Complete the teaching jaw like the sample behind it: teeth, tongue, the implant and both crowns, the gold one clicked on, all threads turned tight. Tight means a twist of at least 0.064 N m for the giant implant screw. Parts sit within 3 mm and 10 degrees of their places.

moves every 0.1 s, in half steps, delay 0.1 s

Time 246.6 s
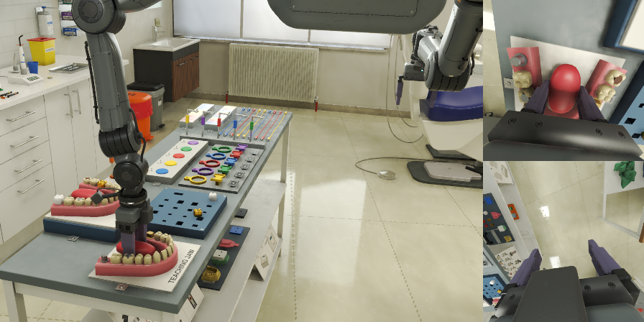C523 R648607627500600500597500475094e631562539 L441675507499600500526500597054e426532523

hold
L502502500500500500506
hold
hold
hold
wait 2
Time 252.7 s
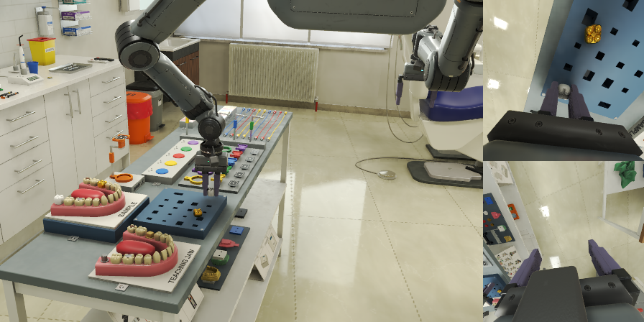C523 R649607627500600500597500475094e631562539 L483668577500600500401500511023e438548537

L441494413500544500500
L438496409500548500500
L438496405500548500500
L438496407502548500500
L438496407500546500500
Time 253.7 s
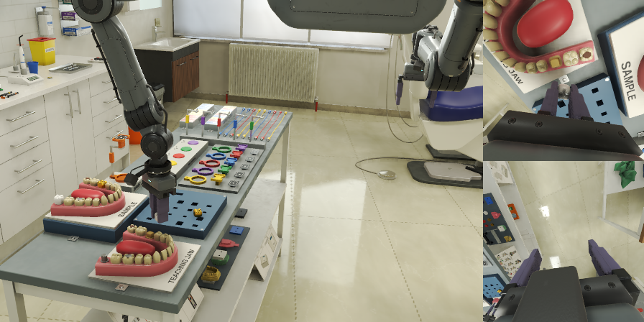C523 R649607627500600500597500475094e631562539 L451666530500600500442500581023e423524530

L438496407500546500500
L438496407500546500500
L438496407500546500500
L444496416500542500500
L453496427500538500500
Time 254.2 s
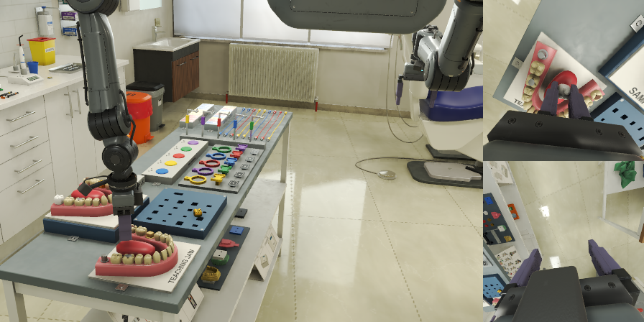C523 R648607627500600500597500475094e631562539 L432664502500600500487500599023e422523523

L466496448500528500500
L478498468500516500500
L491500486500508502500
hold
L500500500500500500500
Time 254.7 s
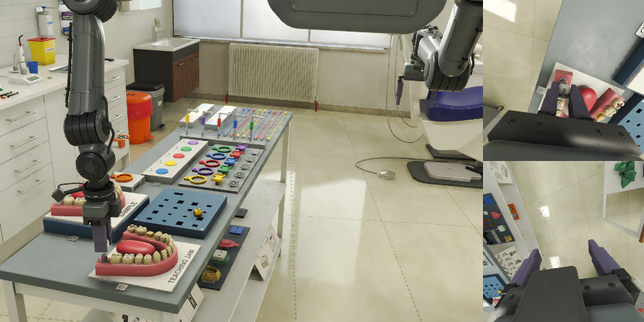C523 R648607627500600500597500475094e631562539 L425664492499600500506500600023e422524520

hold
hold
hold
L502510500
L502518500
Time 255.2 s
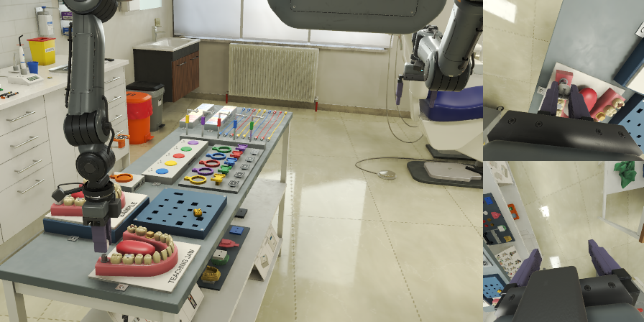C523 R648607627500600500597500475094e631562539 L425664492499600500506500600023e422524520

L502520500
L500516500
L500516502
L500516500
L502518500
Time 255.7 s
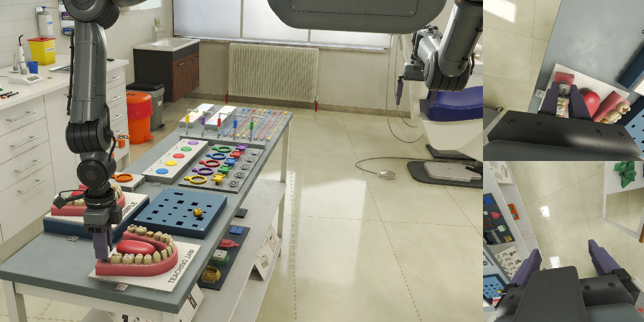C523 R648607627500600500597500475094e631562539 L425668492499600500505500600023e424528518

L500516500
L500510502
hold
hold
L502500500500500500510
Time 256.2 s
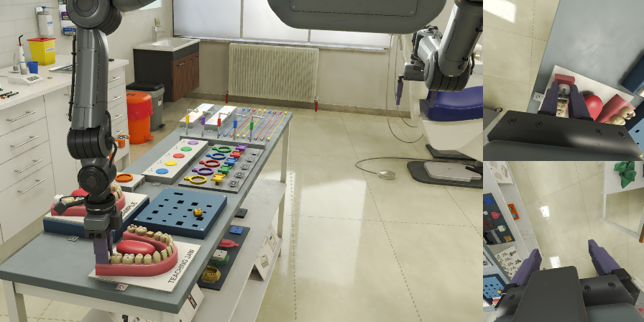C523 R648607627500600500597500475094e631562539 L426671492500600500505500600023e425530517

L502500500500500500506
hold
hold
hold
hold
hold
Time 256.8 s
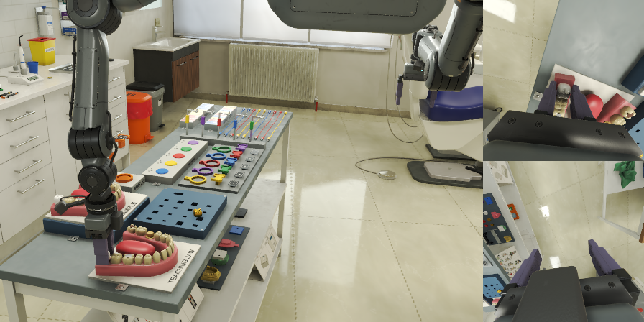C523 R649607627500600500597500475094e631562539 L426672492500600500505500600029e425530517

hold
L498482500
L501466504500498500508
L515468521500482500500
L534482541500464498500
L548492559500450500500
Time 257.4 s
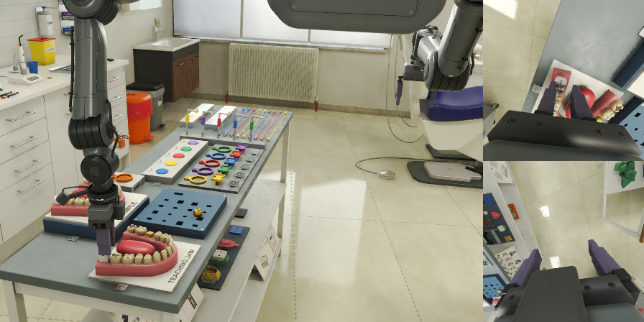C523 R648607627500600500597500475094e631562539 L428666495500600500496500600032e423525520

L555496572500440500500
L560498577500436500500
L561498578500436500500
L560498577500434500500e503504524
L559498577500434500500
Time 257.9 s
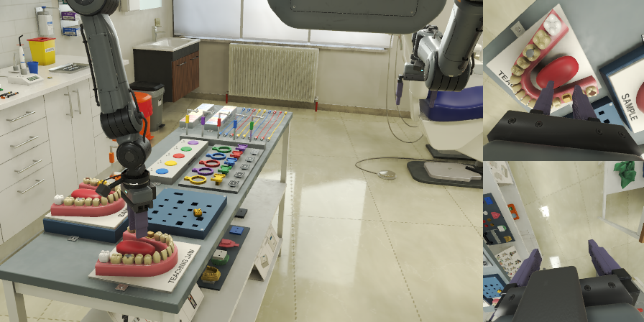C523 R648607627500600500597500475094e631562539 L445665517499600500437500578037e422523527

L561498578500434500500
L560498577500434498500
L560498577500434498500
L560498577500434500500
L560498577500434500500
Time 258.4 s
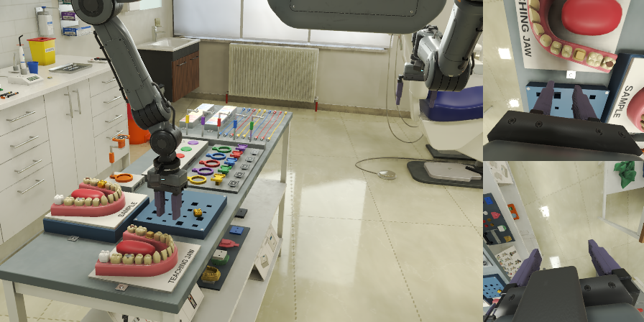C523 R648607627500600500597500475094e631562539 L462664538500600500403500526037e424527530

L560498575500436500500
L552498568500442500500
L546500557500452500500
L532500540500466500500
L520500524500478500500
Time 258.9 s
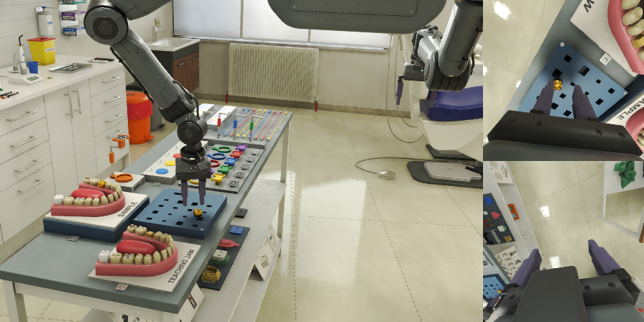C523 R649607627500600500597500475094e631562539 L475664554500600500402500480037e428536530

L507500511500488500500
hold
hold
hold
hold
L500514500500502500500
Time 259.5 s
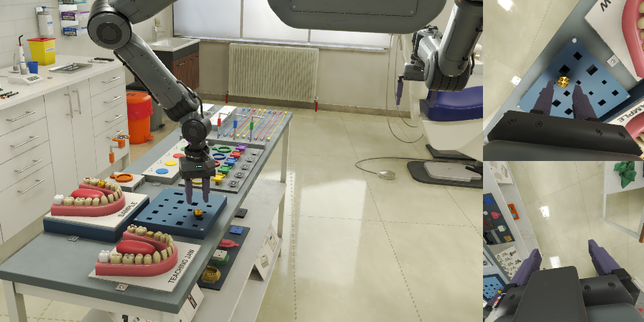C523 R649607627500600500597500475094e631562539 L476664556500600500404500472037e430538530

L500528500
L502536500
L502536500500502500500
L500532500
L500524500
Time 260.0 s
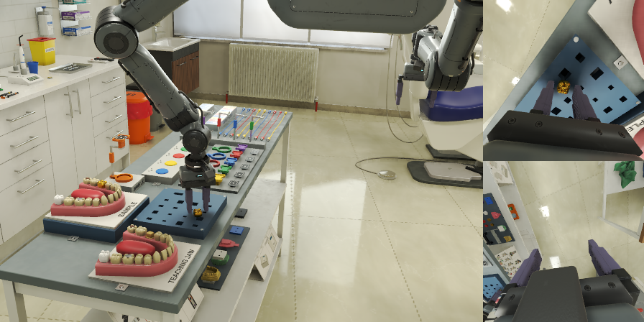C523 R649607627500600500597500475094e631562539 L476672556500600500403500474037e434544529

L500514500
hold
hold
L500498500500500500463
hold
hold
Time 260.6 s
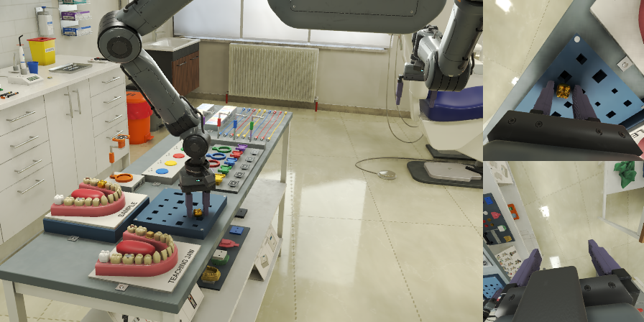C523 R649607627500600500597500475094e631562539 L476674556500600500403500474037e435546529

hold
hold
hold
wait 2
L498482498500498500500
L494466493500494500500
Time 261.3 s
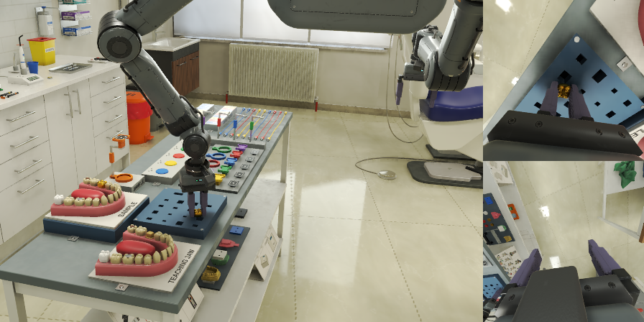C523 R649607627500600500597500475094e631562539 L476674556500600500404500474024e435546529

L476466475500482500500
L462476449500468500500e469454489
L445484428500454500500
L434490419500444500500
L431492413500442500500
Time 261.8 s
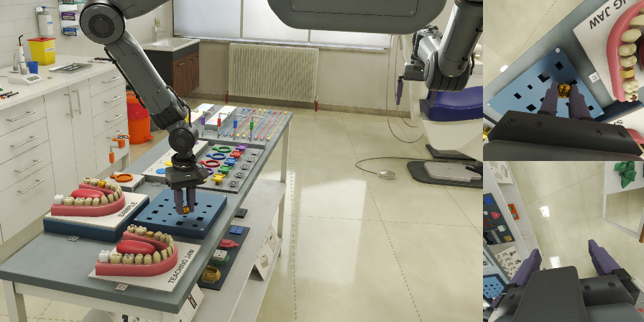C523 R648607627500600500597500475094e631562539 L464666542500600499418499442024e426532524

L433492415500444500500
L440492423502448500500
L448494436502456500500
L463496453500470500500
L477498472500482500500
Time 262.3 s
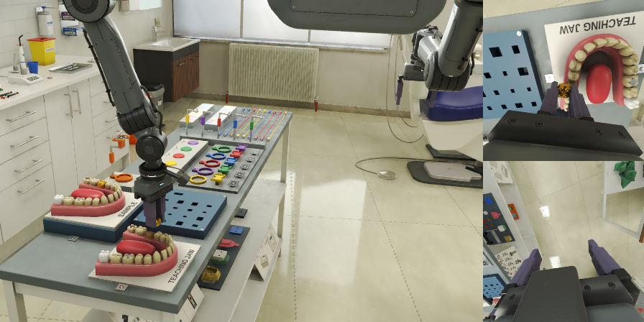C523 R648607627500600500597500475094e631562539 L450665523500600500449500414024e422524520

L489500488500490500500
hold
hold
hold
hold
L500510500
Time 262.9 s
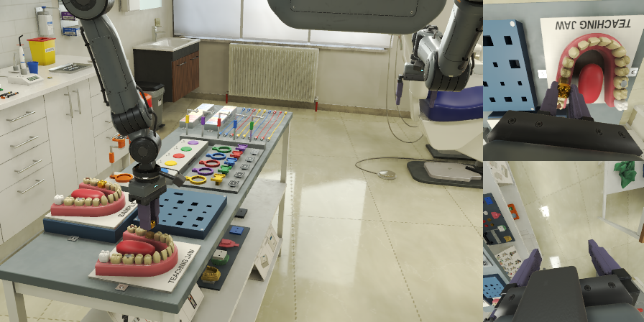C523 R649607627500600500597500475094e631562539 L448664521500600500455500411024e422523519

L500518500
L502520500
L500516500
L498514500
L500514500
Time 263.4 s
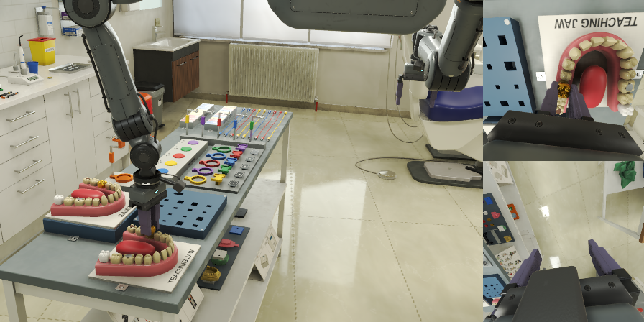C523 R649607627500600500597500475094e631562539 L448669521500600500454500411024e423526516

L500514500
L500512500
hold
L500502500
hold
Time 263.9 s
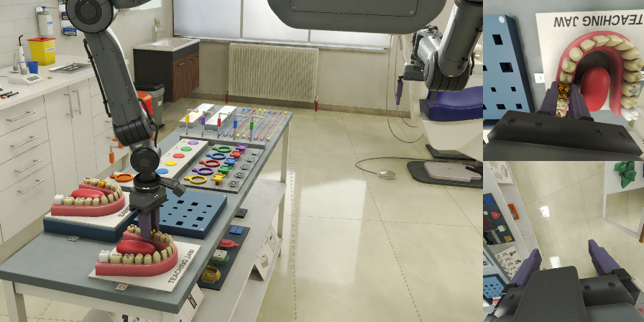C523 R648607627500600500597500475094e631562539 L448671521500600500455500411024e424529515

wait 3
L500504500
L500506500
hold
hold
L502510500
L502514500
L502518500
L502524500
L502528500
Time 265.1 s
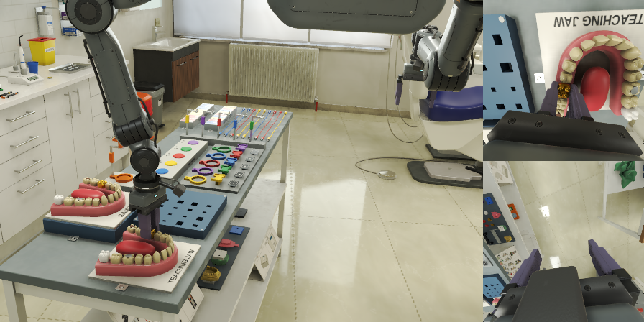C523 R648607627500600500597500475094e631562539 L448671521500600500454500411024e425529515

L502530500500500500500
hold
hold
hold
L500516500
L502510500
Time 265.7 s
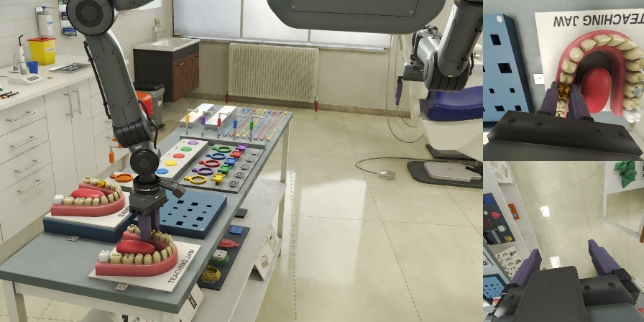C523 R648608627500600500597500475094e631562539 L448672521501600500454500411024e425530515

L500504500
L502496500
L500490500e496490511
L500488500
L500492502
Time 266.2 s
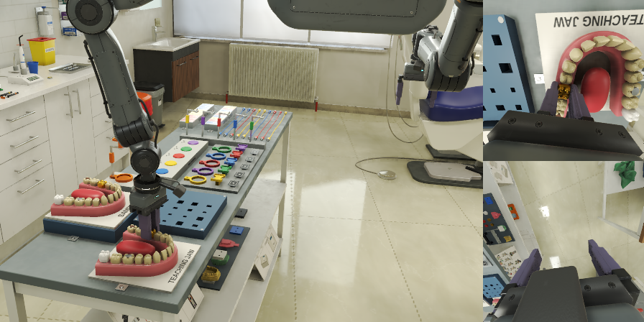C523 R649607627500600500597500475094e631562539 L448671521500600500454500411024e424528516

hold
hold
L500500500
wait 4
L500498500
hold
hold
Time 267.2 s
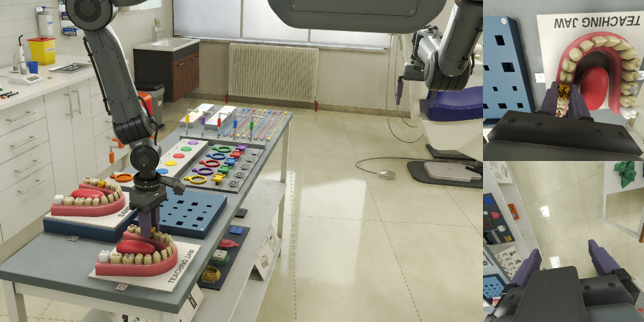C523 R648607627500600500597500475094e631562539 L448670521500600500454500411024e424528516

hold
L500510500
L500516500
L502512500
L500504500
hold
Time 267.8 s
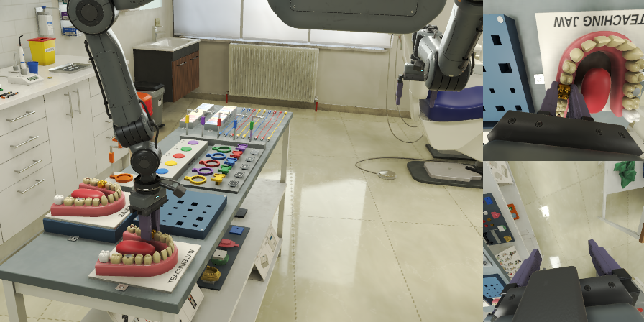C523 R649607627500600500597500475094e631562539 L448672521500600500454500411024e425530515

hold
L500500500500500500510
L500500500500500500507
hold
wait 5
L500484500
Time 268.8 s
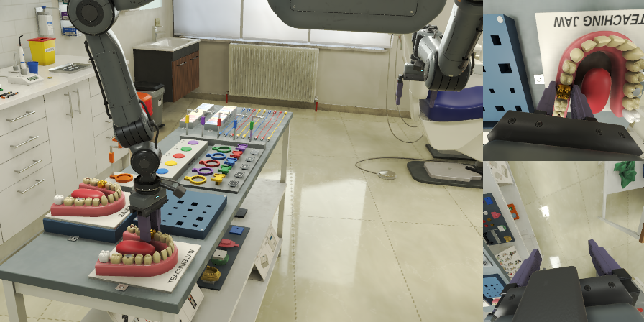C523 R649607627500600500597500475094e631562539 L448672521500600500454500411031e425530515

L500468500
L498454498
L503448493500500500540
L507442486500500500540
L514438478500500500540
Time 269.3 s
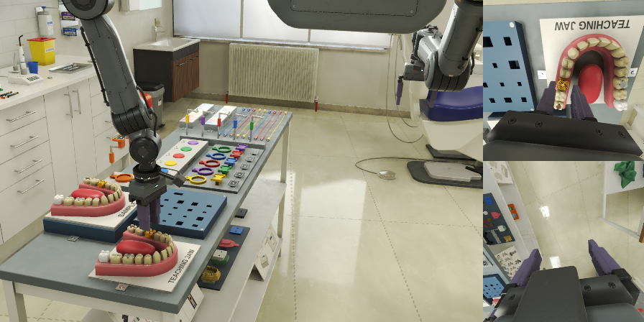C523 R648607627500600500597500475094e631562539 L448661520500600500454500411031e420519521

L520430463500500500540e489450543
L528424451500500500540e493452551
L529422446500500500540e498460548
L529422446500500500540e500466535
L526428451500500500540e501474520
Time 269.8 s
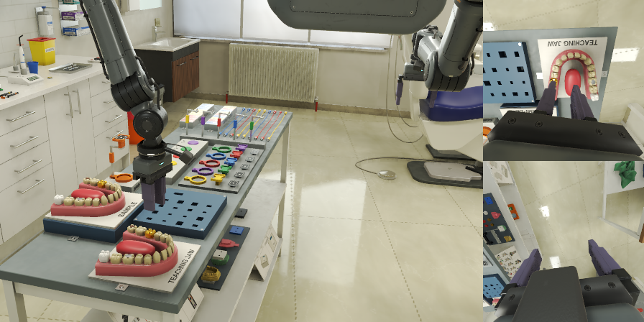C523 R649607627500600500597500475094e631562539 L455641509500600500454500411035e419506533

L522438454500500500540
L518456469502500500538
L512472479
L506488490
hold
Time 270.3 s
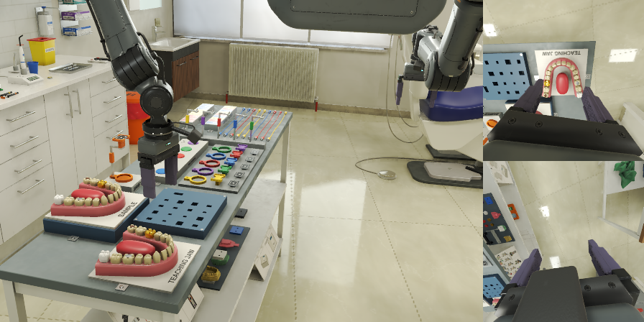C523 R649607627500600500597500475094e631562539 L460628499500600500454500411089e419503534

L500500500
hold
hold
hold
hold
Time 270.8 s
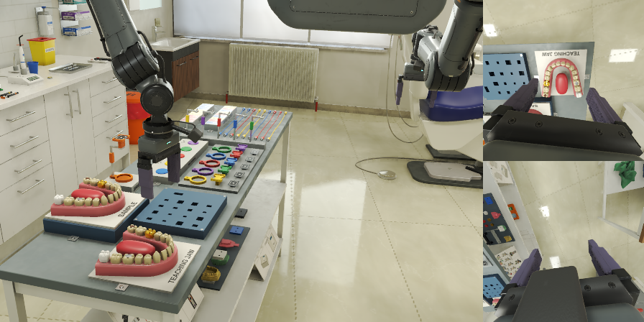C523 R649607627500600500597500475094e631562539 L460628499500600500454500411094e419503534

hold
hold
hold
hold
hold
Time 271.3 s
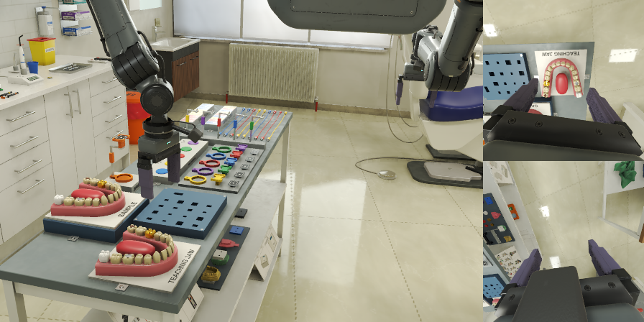C523 R649607627500600500597500475094e631562539 L460628499500600500454500411094e419503534

done
